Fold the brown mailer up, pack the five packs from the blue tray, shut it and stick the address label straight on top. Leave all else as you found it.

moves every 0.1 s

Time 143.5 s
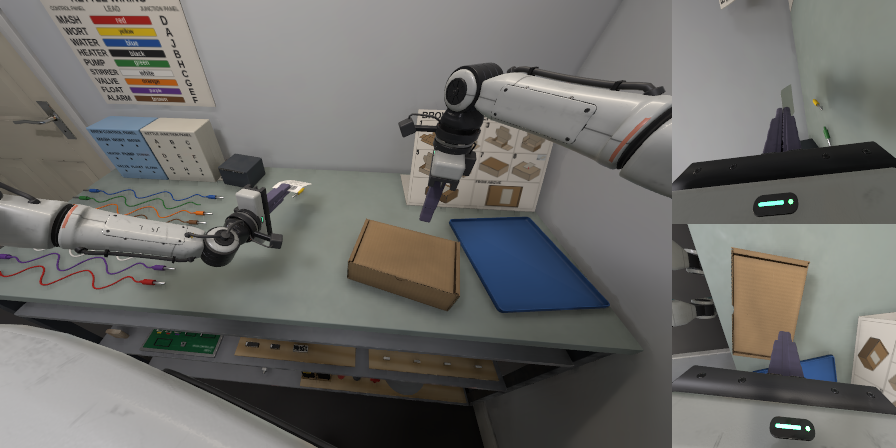C545 R551591349500600500535500594000e578522280 L467595384531516594495599484000e386543301 E520545

L546500468e526509523
L546500468500501500500e532509525
L545500468
L545500468
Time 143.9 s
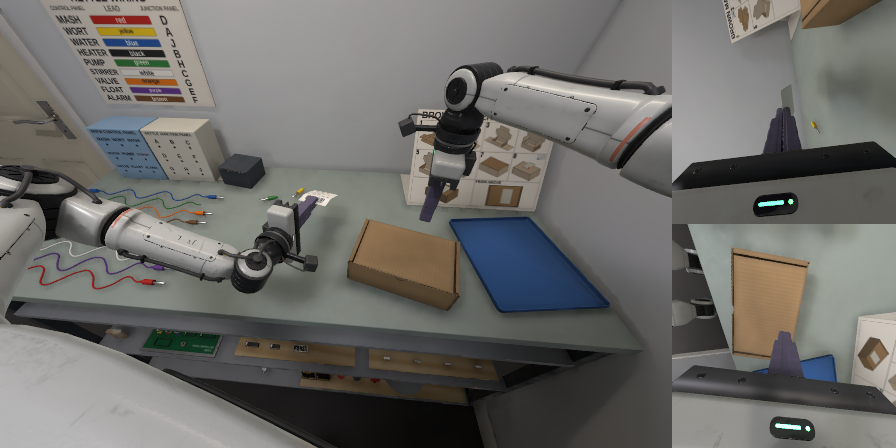C545 R551591349500600500535500594000e578522280 L487595370532517593495599484000e399548311 E520545

L545500468500501500500e543516520
L545500467
L545500468500501500500
R499500499500501500500 L546500468e552519510
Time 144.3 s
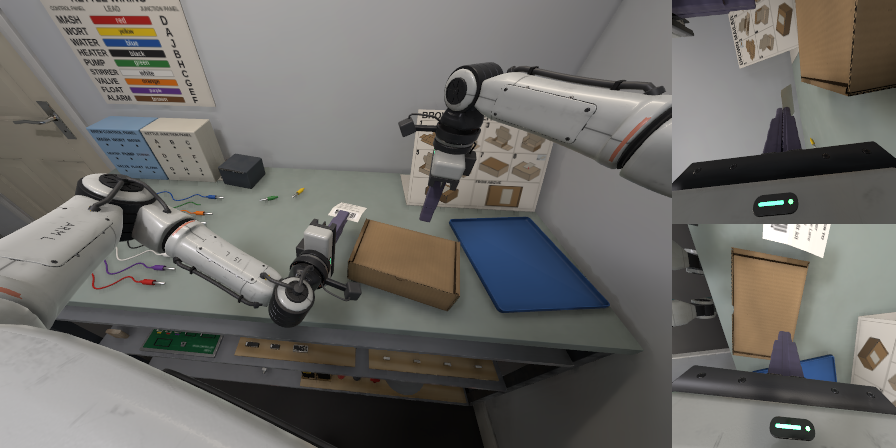C545 R551591349500600500535500594000e578522280 L507595355533517593494599484000e419557318 E520545

L545500468499501500500e554518505
R500500500 L545500467e553519500
L545500468500501500500e554517496
L545499468e554515492
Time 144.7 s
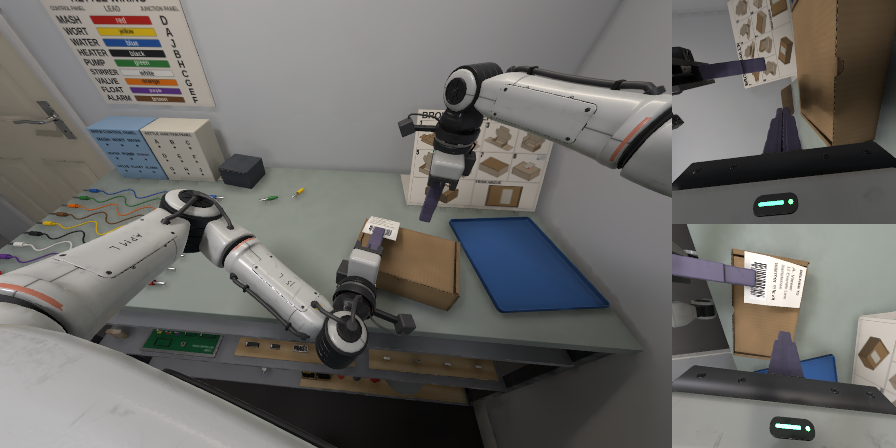C545 R551591349500600500535500593000e578522280 L527595341534517592494599484000e443564319 E520545

L545499468500501500500e552514487
L542502470e547513484
L526509481499501500500
R500503500 L509518493498501501500
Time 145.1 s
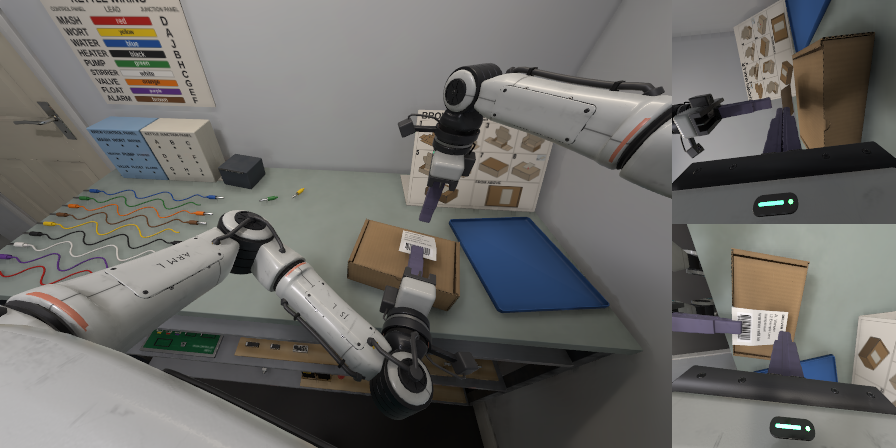C545 R551591349500600500535500593000e578522280 L543596330535518592494598484000e462570313 E520545

R499516499 L500522500497501501500
R499531498 L500521500
R500538498 L500513501
R500537498 L500505500
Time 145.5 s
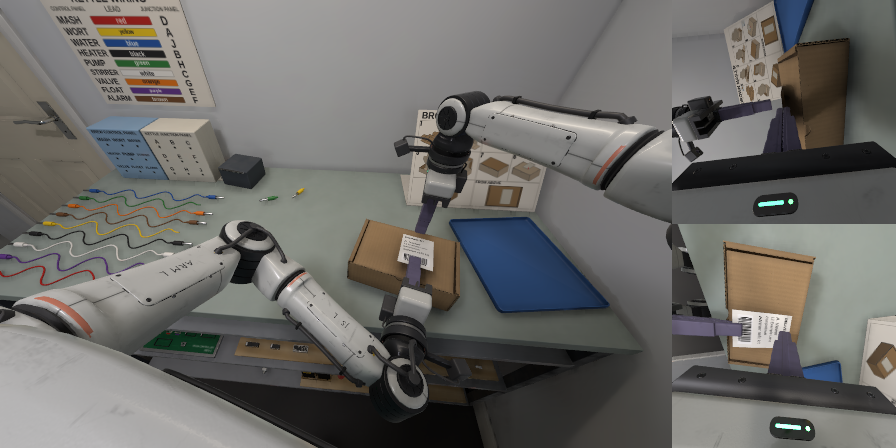C545 R551602349500600499536500593000e579528280 L544604330535520591493598481000e461574311 E520545

R500528499
R500517499
R500507500
R500506500 L500499500499500500500
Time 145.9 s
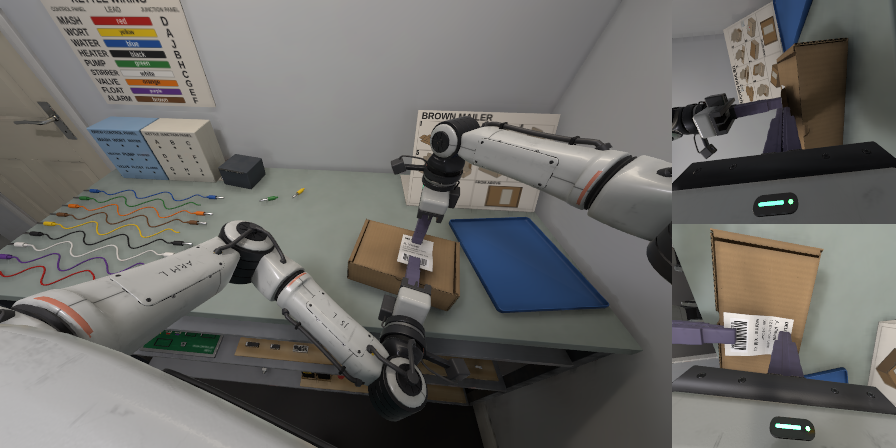C545 R551609349500600500536500593000e580532280 L544605330535520591492598481000e461574312 E520545

hold
hold
L500500499500500500514
L500500499500500500513
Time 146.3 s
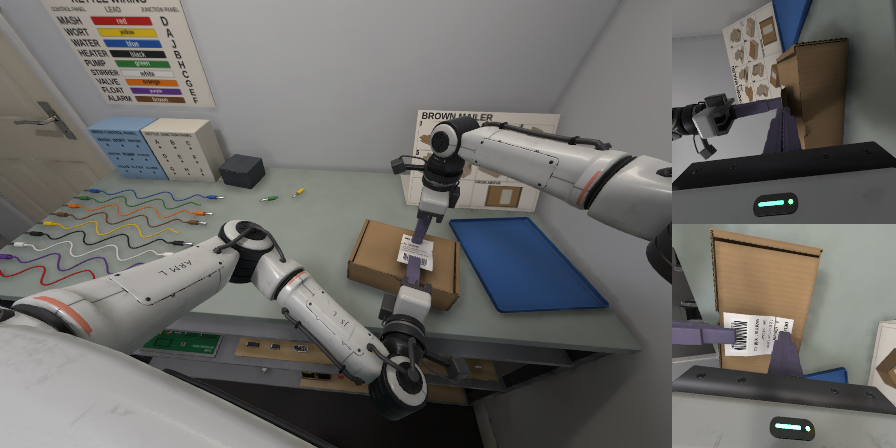C545 R551609349500600500536500593000e580532280 L544605330535521591492598480000e461574312 E520545

hold
hold
hold
hold
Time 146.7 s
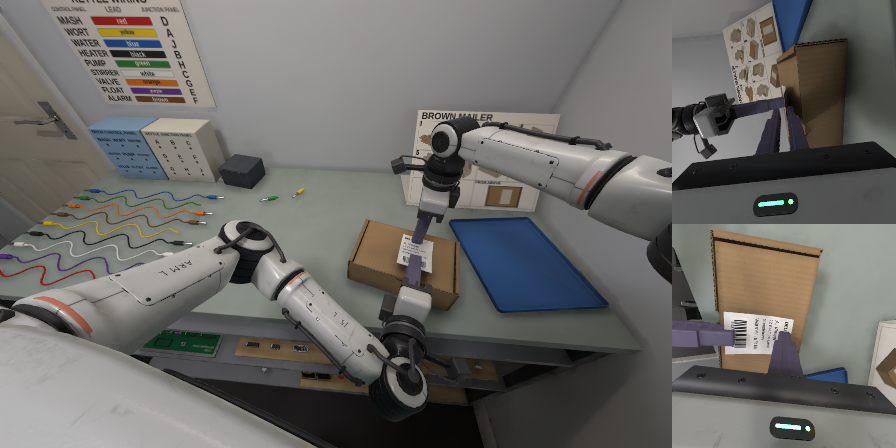C545 R551609349500600500536500593000e580532280 L544604330535521591492598480013e461574312 E520545

L499500498
L492496482
R500503499500500500527 L484491468500500500517
R498490495e505490498 L470489482e479515497
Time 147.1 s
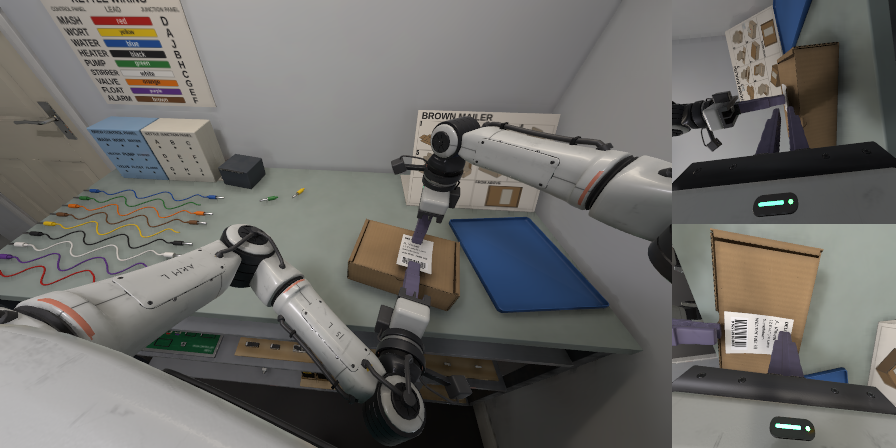C545 R551609348500600501536499593000e580532280 L540602322536521591492598480013e461575311 E520545

R496477489e508481495 L461488505e455516500
R491476479 L471491511e464509500
R487489468
R490508470 L500500501
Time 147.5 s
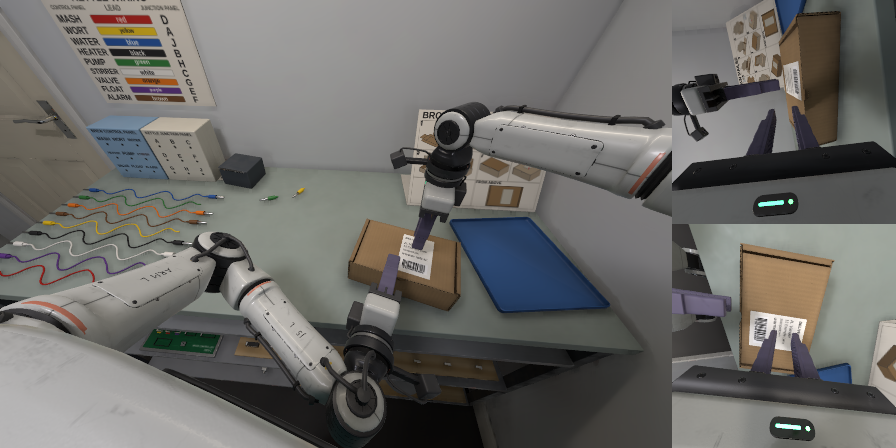C545 R547602339501600501535499594027e587524276 L529599323536522591492598480030e448579311 E520545

R493521479
R495523488
R498517496
R500509499
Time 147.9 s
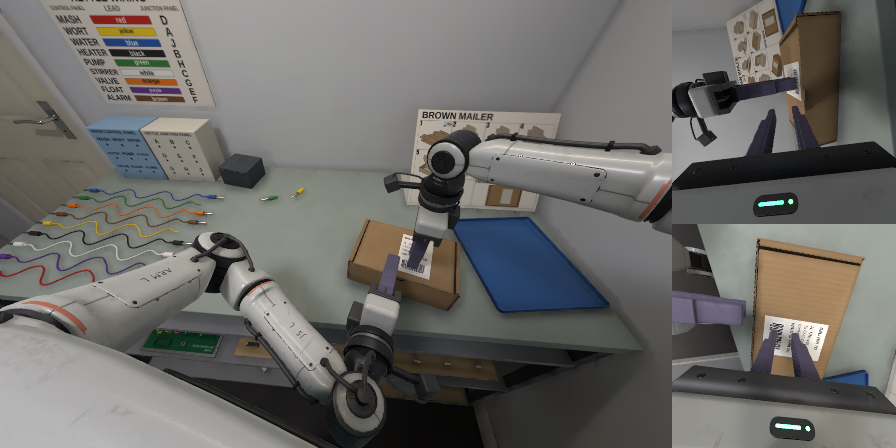C545 R545609333501600500536499593027e590527275 L529599323535521591492598480030e448579310 E520545

R500505500
hold
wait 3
L500500502
hold
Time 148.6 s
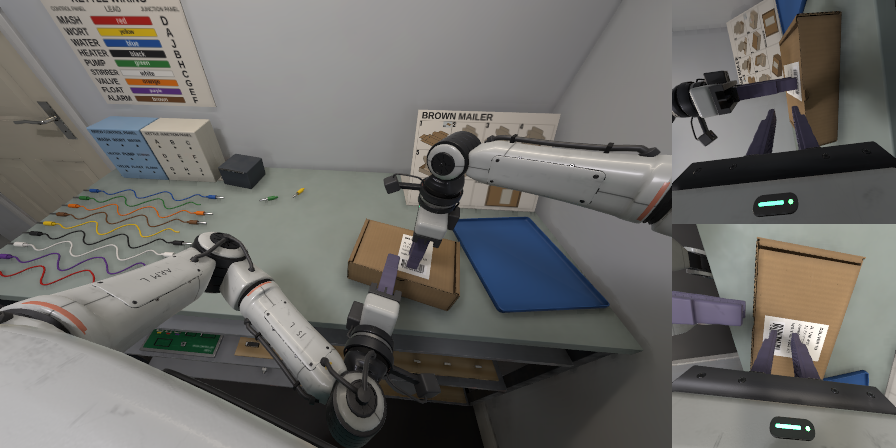C545 R545609334500600501536499593026e590527276 L529599324535521591492598480030e448579311 E520545

hold
hold
R502482498499500500523e502488497
R505460494e506476493
R511448487e515472486 L500500500
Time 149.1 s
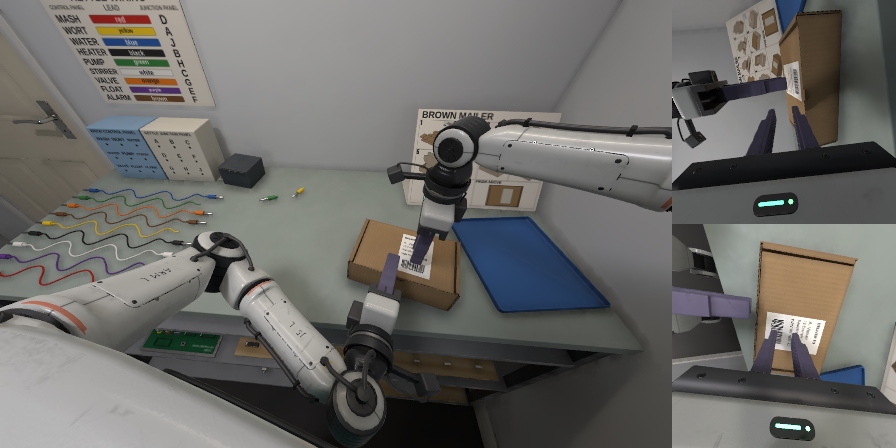C545 R546601332500600501536499593027e592522274 L529599324535521591492598480030e448579310 E520545

R515451480e520474481
R518453477e521476479
R517457478e519480479
R510473486e510487487
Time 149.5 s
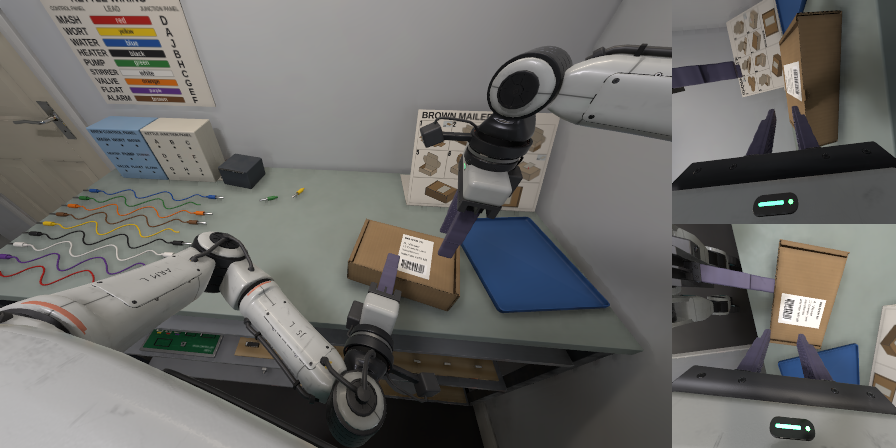C545 R553581323500600501536499593049e601512265 L529599324535521591492598480030e448579311 E520545

R504491495
hold
hold
L492487508496500501530e488495504
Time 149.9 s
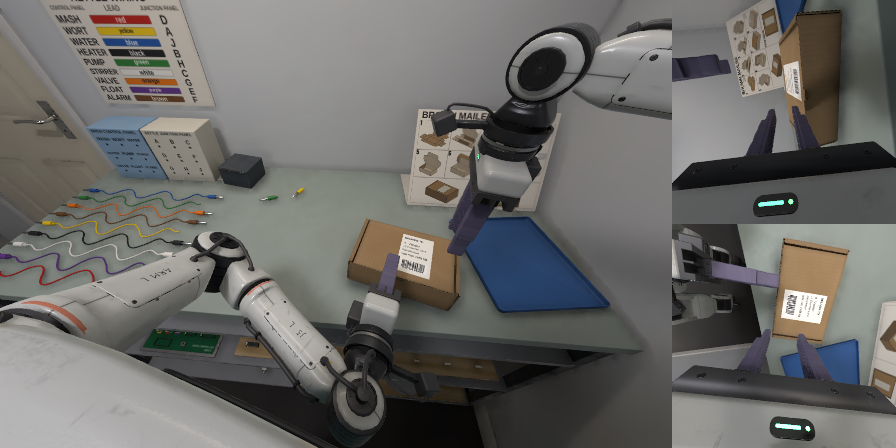C545 R554578322500600500536500593049e601510264 L529599324535521591492598480030e448579310 E520545

L484474517492499503500e477487510
L480470521491499504500e474480513
L480471520491500503500e476478512
L480471520491500503500e476477511
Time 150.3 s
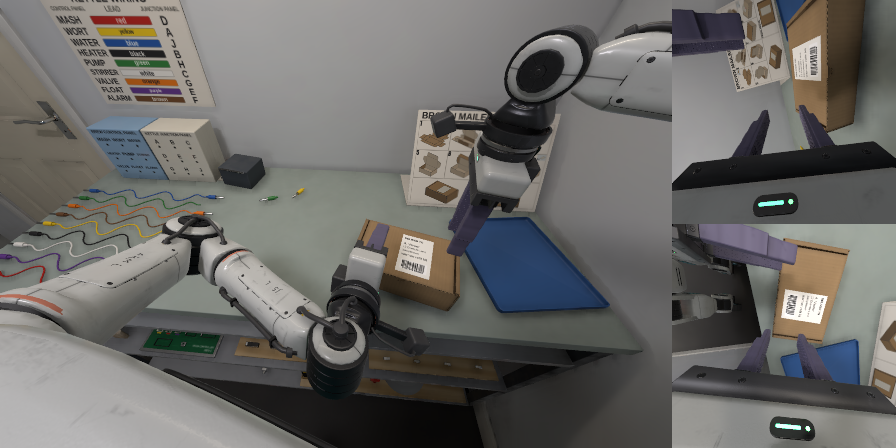C545 R554579322500600500536500593049e601511264 L521587332533535588488594468060e438572315 E520545

L480470521490499504500
L480469521490499504500
L482472518492499503500
L489483511495499502500
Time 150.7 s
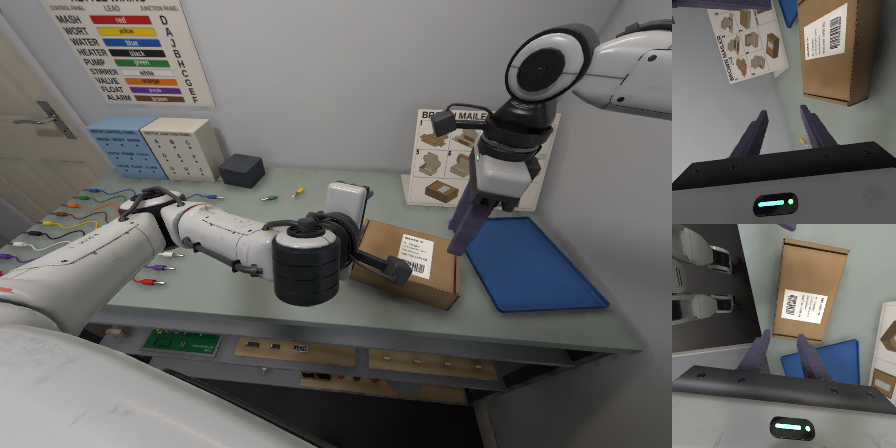C545 R554578322500600500536500593049e601511264 L513574340530548582484587454060e428562319 E520545

hold
L500500501500500500500
hold
hold
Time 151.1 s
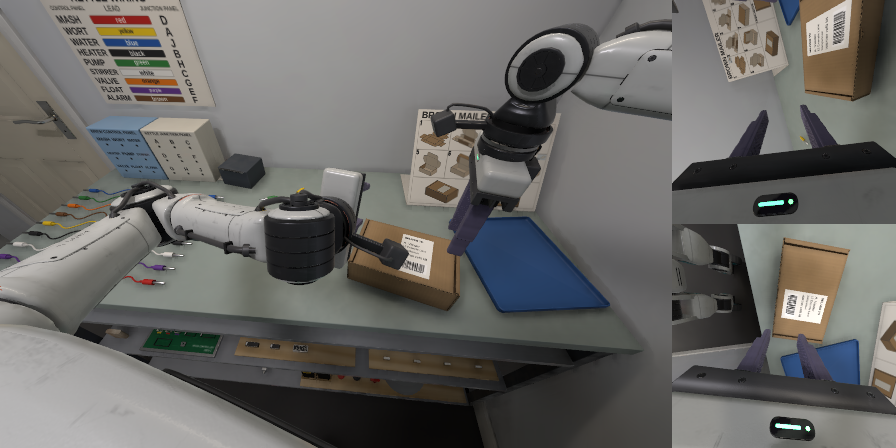C545 R554578322500600500536500593049e601511264 L512572341530550581483586453060e427561319 E520545

hold
hold
hold
hold
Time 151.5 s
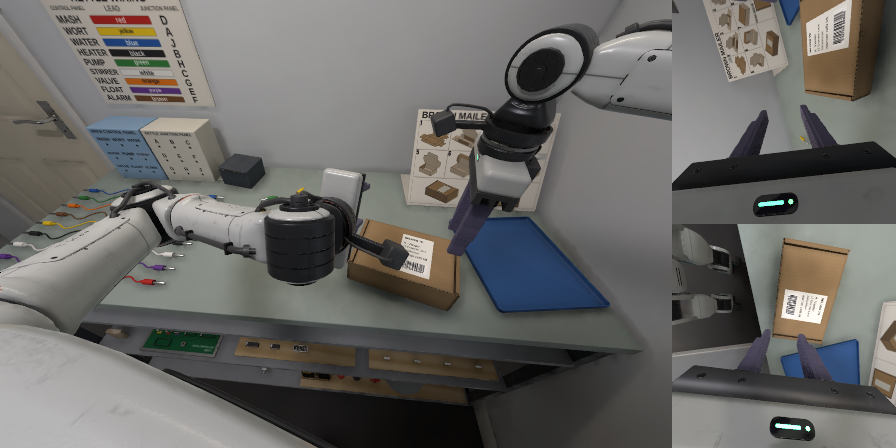C545 R554578322500600500536500593049e601511264 L512573341530550581483587453060e427561319 E520545

hold
hold
hold
hold
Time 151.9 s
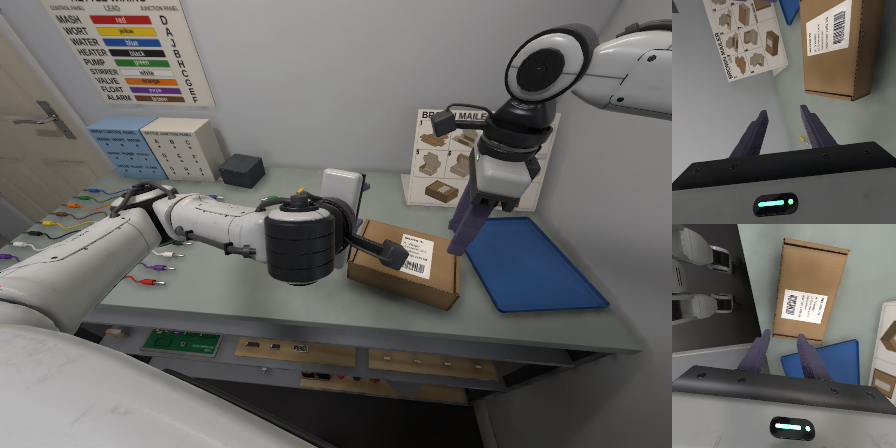C545 R554578322500600500536500593049e601511264 L512573341530550581483587453060e427561319 E520545

done
